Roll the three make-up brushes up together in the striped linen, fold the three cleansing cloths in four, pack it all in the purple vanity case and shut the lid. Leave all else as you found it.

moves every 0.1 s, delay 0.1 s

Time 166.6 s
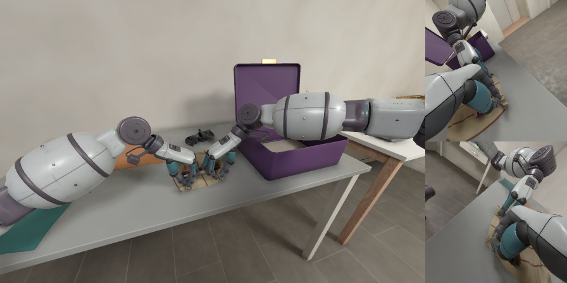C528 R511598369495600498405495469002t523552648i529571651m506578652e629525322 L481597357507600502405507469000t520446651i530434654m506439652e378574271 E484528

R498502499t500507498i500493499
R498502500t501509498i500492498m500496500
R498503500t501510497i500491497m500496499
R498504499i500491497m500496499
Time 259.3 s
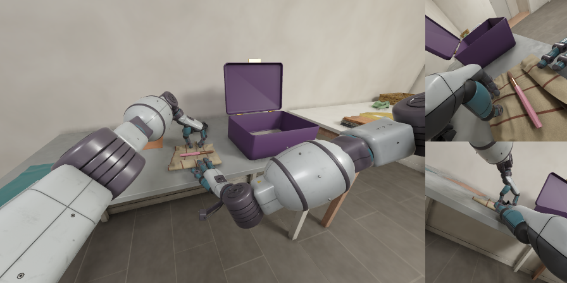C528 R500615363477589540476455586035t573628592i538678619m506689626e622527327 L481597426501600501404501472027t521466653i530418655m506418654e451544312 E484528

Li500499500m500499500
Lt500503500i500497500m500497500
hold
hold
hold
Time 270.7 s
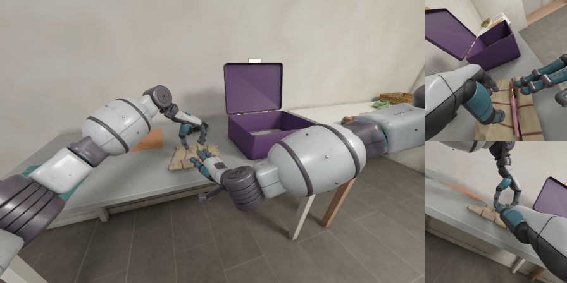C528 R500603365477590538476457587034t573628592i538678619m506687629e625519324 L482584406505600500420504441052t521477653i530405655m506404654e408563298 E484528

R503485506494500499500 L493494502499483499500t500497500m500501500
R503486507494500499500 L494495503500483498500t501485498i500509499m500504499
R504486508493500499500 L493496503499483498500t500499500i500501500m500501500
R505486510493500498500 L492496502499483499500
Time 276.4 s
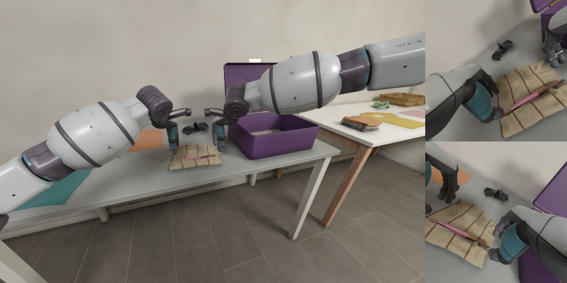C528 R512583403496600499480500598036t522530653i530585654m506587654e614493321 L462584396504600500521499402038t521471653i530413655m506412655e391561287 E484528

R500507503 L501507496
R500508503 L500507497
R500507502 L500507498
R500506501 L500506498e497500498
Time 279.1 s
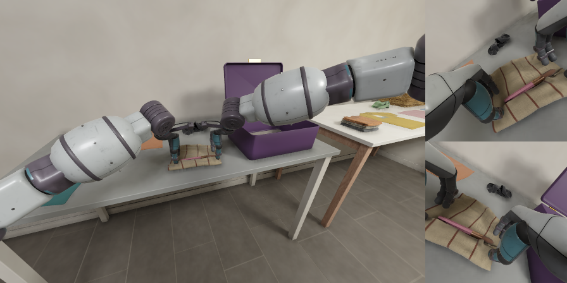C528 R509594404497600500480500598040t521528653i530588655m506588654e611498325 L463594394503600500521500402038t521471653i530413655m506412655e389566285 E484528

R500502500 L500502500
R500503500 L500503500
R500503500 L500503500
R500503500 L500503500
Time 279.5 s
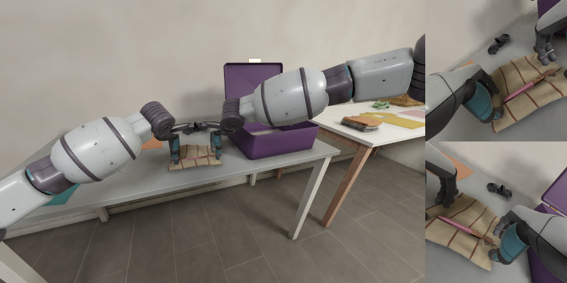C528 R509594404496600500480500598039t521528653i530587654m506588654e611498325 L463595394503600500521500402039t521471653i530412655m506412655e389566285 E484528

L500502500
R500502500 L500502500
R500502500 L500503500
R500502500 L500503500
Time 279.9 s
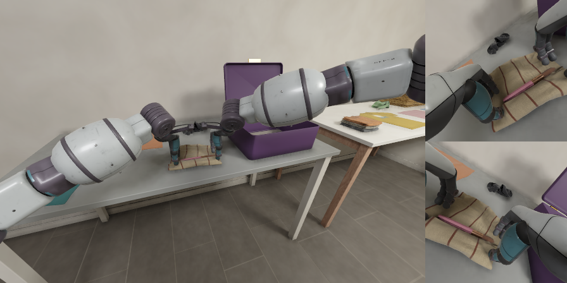C528 R509595404497600500480500598039t521528653i530587654m506588654e611499325 L463596394503600500521500402039t521471653i530412655m506412655e389567285 E484528

Rt501500500 L500502500
R500501500 L500502500
R500502500t501498500i500502500m500502500 L501503500t500503501i500498500m500498500
R500503499 L501503499t500504501
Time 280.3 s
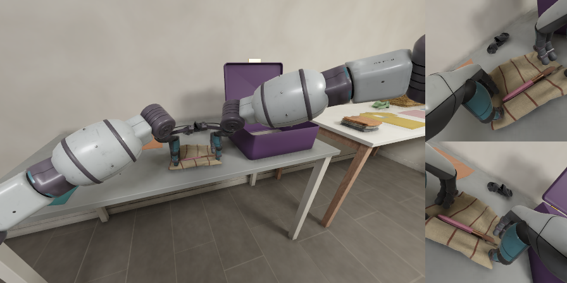C528 R509595404497600500480500598039t521528653i530587654m506588654e611499325 L463597394503600500521500402039t521471653i530412655m506412655e389567285 E484528

R500503498t501496500i500503500m500503500 L501503498t500504501i500498500m500497500
R500502498t501496500i500503500 L500503498t500505500i500498500m500496500
R500501498t501496500i500503500m500502500 L500503498m500497500
R500501498t500495500i500503500m500503500 L501503497t500507500i500497500m500495500
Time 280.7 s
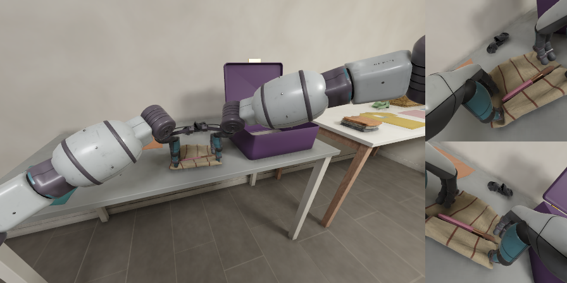C528 R509596403497600500480500598046t522525653i530591655m506591654e611499325 L463597393503600500521500402044t521474654i530410655m506410655e389568285 E484528

R500502498 L501503497t501505500i500499500m500497500
R500503498t500494500i500503500m500503500 L501503497t501508500i500496500m500495500
R501503498 L501503497t501506500i500498500m500497500
R501503497t501494500i500504500m500504500 L501502497t501508500i500495500m500494500
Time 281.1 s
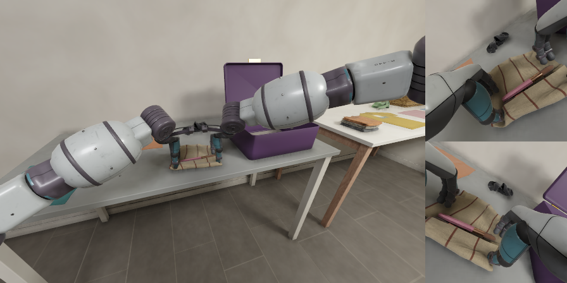C528 R509597402497600500480500598053t521520653i530594655m506594654e612499325 L463597392503600500521500402051t521478653i530407655m506406654e389568284 E484528

Rm500503500 L501503497i500498500m500496500
R500502498t501494500i500504500m500504500 Lt501507500i500496500m500493500
R500502498t501495500m500504500 L501503498t501506500i500497500
R500503499
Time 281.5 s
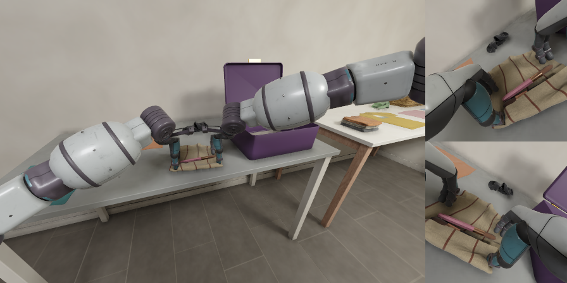C528 R510597401496600500480500598061t521516653i530598655m506598654e612499325 L464597391503600500521500402062t521484653i530403655m506401654e388568284 E484528

hold
Lt502502500
hold
Rt501499501 Lt501500500i500501500m500498501
Rm500501501 Lt501495500i500503499m500500501
R501500500t501500501 L500500501t501491500i500505499m500502500
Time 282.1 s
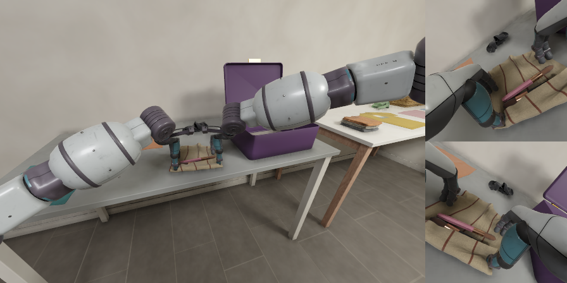C528 R510597401497600500480500598065t521514653i530599655m506600654e612499325 L464597391503600500521500402066t521486653i530401655m506398654e388568284 E484528

R501496500 L500495501t501489500i500506500m500503500
R500490501500500500500t500503500i500497500m500497500 L501488501t501485498i500509499m500506499
R499484501t500507499i500493500m500493499 L501482501t501478496i499515498m500510499
R499482503t499510499i500495500m500490499 L500480505t501478495i499516497m500511498
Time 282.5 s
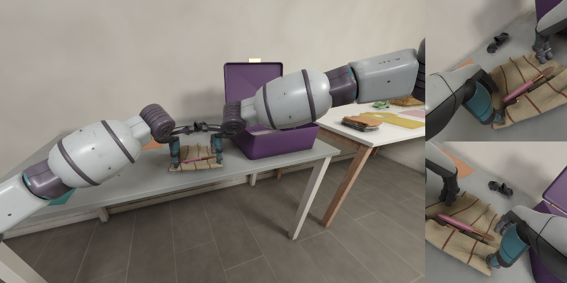C528 R510595400497600499480500598065t522515654i530599655m506600655e613498324 L464595391503600500521499402049t522474653i530408654m506401654e389567284 E484528

R499485507t500510500i500495500m500495500 L500484510t499508502i500497501m500499501
Rt500503500i500495500m500496500 L500493508t499514503i501492502m500499501
Rt500503500m500497500 L500500504t499514503m500501501
Rt500504500i500497500m500498500
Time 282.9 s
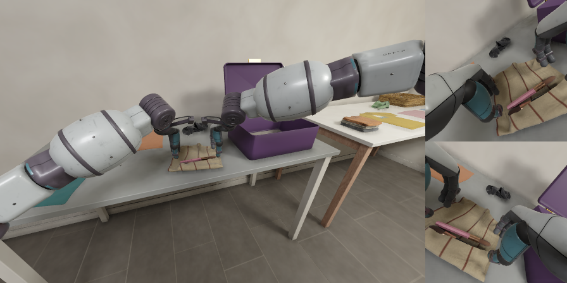C528 R509589403497600499480500598046t522525653i530592655m506592654e612496323 L464589394503600500521500402038t522469652i530413654m506407654e390564286 E484528

Rt501514497i500492498m500495499
Rt500501500i500499500m500499500
R500499502i500502500 L500499503
R499497505i500504501 L501497508
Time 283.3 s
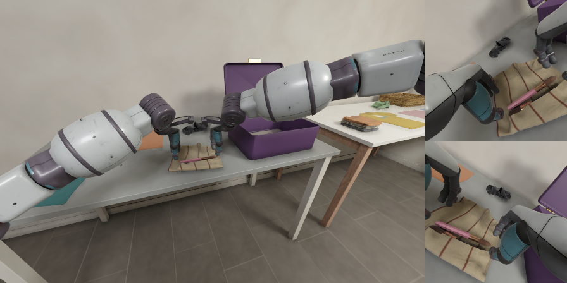C528 R509589403497600499480500598033t522533652i530585654m506588654e612496323 L464589394503600500521500402042t521473653i530411654m506410654e391564286 E484528

R498495509 L501495514
R498493513 L502494519
R498494515t500499500 L501495521
R498496515500500501500 L502496522
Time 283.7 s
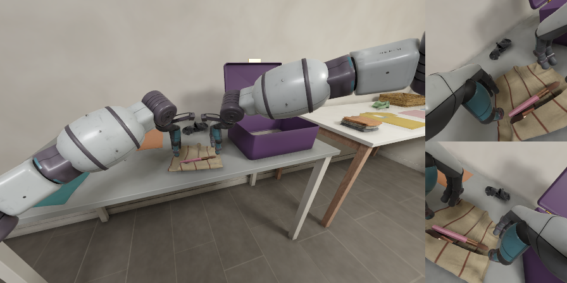C528 R509587406497600499480500598041t521527653i530589655m506589654e610495324 L464587400503600500521499402042t521473653i530411654m506411654e394563289 E484528

R497499516501500502500 L501498522501502499500
R497501517501500504500 L500500523502505498500
R497503516502500504500 L499503524503507497500e505500503
R498504514502500504500 L499505523504508496500
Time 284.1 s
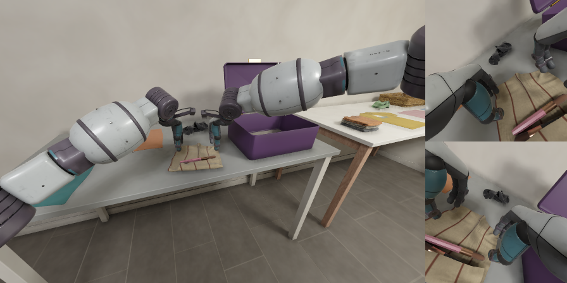C528 R507587413494600500480499598042t521527653i530589655m506589654e608497326 L464586409505600500517500402042t521473653i530411654m506411654e399561293 E484528

R498507509501500504500 L500506518504508496500
R500509505 L500508510503505497500
R500509501 L500511504
R500509500 L500511502501501500500
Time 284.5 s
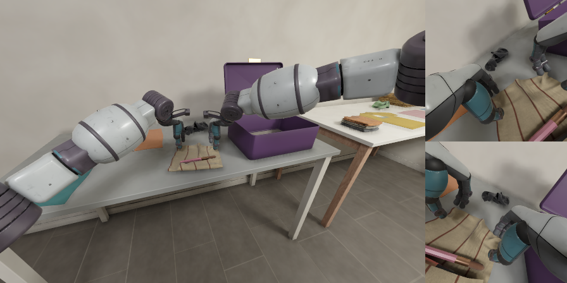C528 R506589417489599501480497598042t521527653i530589655m506589654e608500327 L464589417510599504507503400042t521473653i530411654m506411654e401563293 E484528

R500506500 L500508501
R500503500
hold
hold
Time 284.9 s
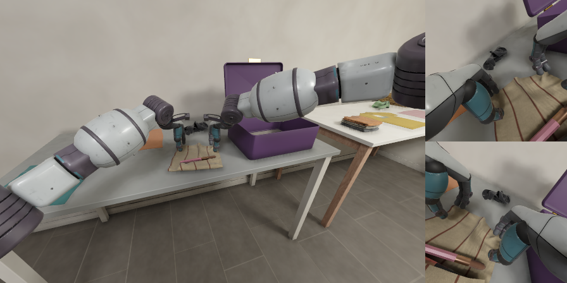C528 R506592417489599501480497598042t521527653i530589655m506589654e608501327 L464592417510599504506504400042t521473653i530411654m506411654e401565293 E484528

hold
R500502500 L500502500
R500504500 L500504500
R500506500 L500506500
R500506500 L500506500
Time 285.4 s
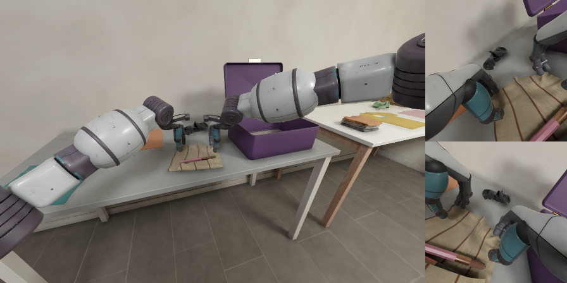C528 R506593417489599501480497598042t521527653i530589655m506589654e607501328 L464593417510599504506504400042t521473653i530411654m506411654e401565293 E484528

R500506500 L500506500
R499506500 L500506500
R499504500 L500505500
R500502500
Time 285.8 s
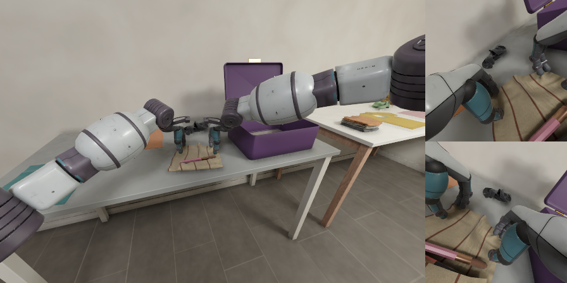C528 R506595417489599501480497598042t521527653i530589655m506589654e607502328 L465595417510599504506504400042t521473653i530411654m506411654e401567293 E484528

hold
hold
hold
R500501500 L500501500
R500502500 L500502500
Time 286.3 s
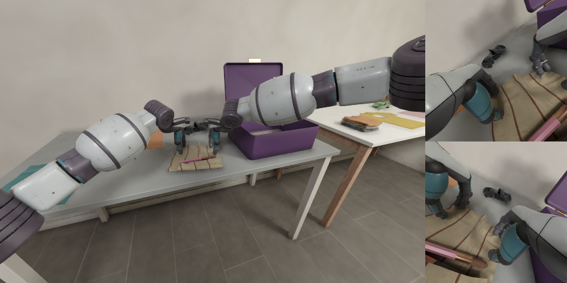C528 R506596417489599501480497598042t521527653i530589655m506589654e607502328 L464596417510599504506504400042t521473653i530411654m506411654e401567293 E484528

R499503500 L500503500
R499504500 L501503500
R500504500 L501504500
R500504500 L501504501
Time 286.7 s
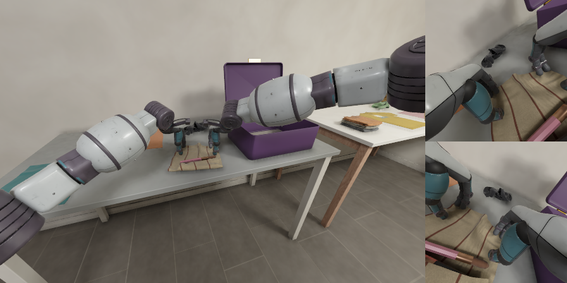C528 R506597417489599501480497598042t521527653i530589655m506589654e607503329 L465597417510599504506504400042t521473653i530411654m506411654e401568292 E484528

L500504501
R500504501 L500505501t500501501m500499501
Rt501500500 L500505500
R500505499t501507499i500495499m500498500 L500505499t501492499i499505499m500502499
Rt501516497i500490498m500495499 L500505499t502482496i499512498m500507498
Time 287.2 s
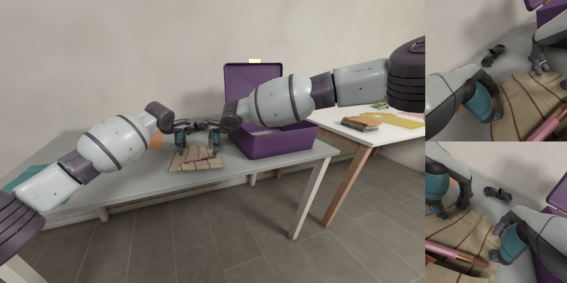C528 R506597417489599501480497598041t521527653i530589655m506589654e606503329 L465597417510599504506504400041t521472653i530411654m506410655e401568293 E484528

R501504499t502524494i500485496m500492498 L500505498t503475493i499516496m500509497
R501504498t502521494i500487497m500492498 Lt502480495i500513497m500508499
R501503497t501514496i500490498m500493499 L500503498t501488497i500509498m500506500
R501503497500500500500i500494499m500495500 L500503497t500494499m500505500
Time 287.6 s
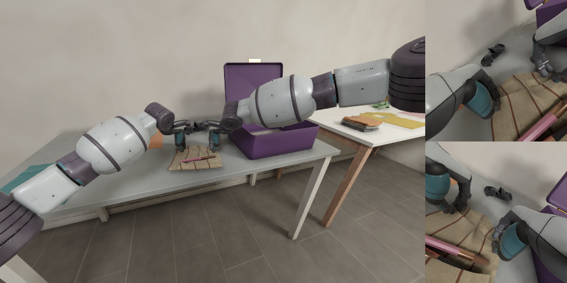C528 R506598416489599501480496598005t523551647i530573651m506580652e607503328 L465598416510599505506504400004t524448647i529428651m506419652e400569292 E484528

R501503498t500504500i500495499m500496500 L500503497i500504500m500505500
R500503498t500504499i500495499m500496500 L500504498t500495499i500505499m500504500
R500504498t500503500i500496500 L500504498t500497500m500503501
R501504498t500503500i499496500m500497501 L500504498i500505499m500502501
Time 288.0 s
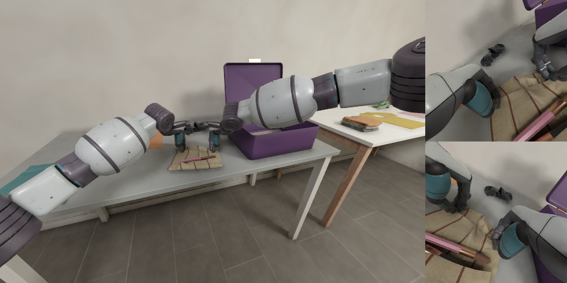C528 R506598415489599502480496598000t523555647i530569651m506574651e608503328 L465598415510599505506504400000t524447648i529429652m506426651e400569292 E484528

R501504498t500502501 L500505497t499498500i500504499
R501504498t501505499i500494498m500498501 L500505497t500495499i500506499m500502501
R501505497t501504499i500495499m500498501 Lt500496499
R501505497t501506498i500494498m500498501 L500505498t501490496i500509497m500503500
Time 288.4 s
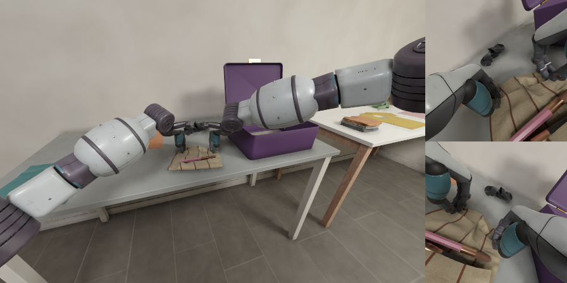C528 R506598414489599502480496598000t523555648i530569652m506571651e608503328 L465598414510599505506505400000t523447649i530430652m506428651e399570291 E484528

L500505497t501490496i500509497m500503500
R501505498t501509497i500491497m500498501 L499505497t501488496i500510497m500503500
R501505498t502511496i500490496 L499505498i499511496
R501504498m500498500 L499505498t502489496m500502500
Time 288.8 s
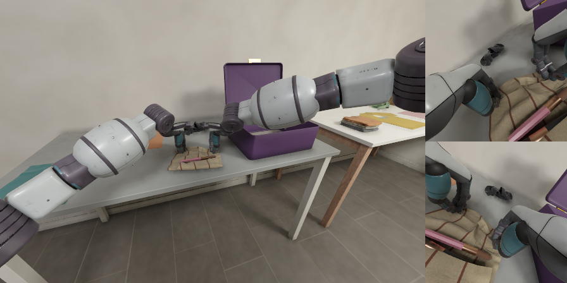C528 R507598413489599502480496598000t522556649i530568652m506568651e608503328 L465598413510599505506505400000t522443648i530431653m506432651e399570291 E484528

R501505498t502511496i499489496m500498500 Li499512495m500502500
Rt502511496
R501505500m500498500 Lt503489496m500502500
Rt502512495i499488496m500497500
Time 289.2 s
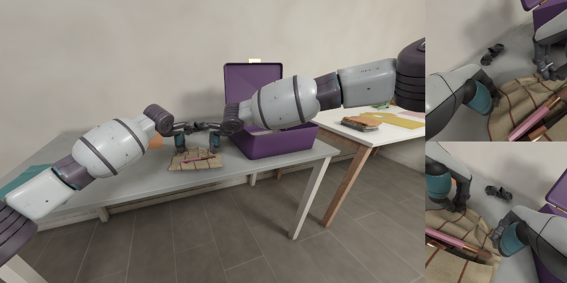C528 R507598413489599502480496598000t522556649i530568653m506567651e609503328 L465598413510599505506505400000t521443648i529431653m506433651e398570290 E484528

Li500513496
hold
Rt502513495i500487495m500497500 Lm500502500
L500506500t503488495i500513495m500503500
Lt503487495
Rt503514494m501497499 Li499513495
Li499513495
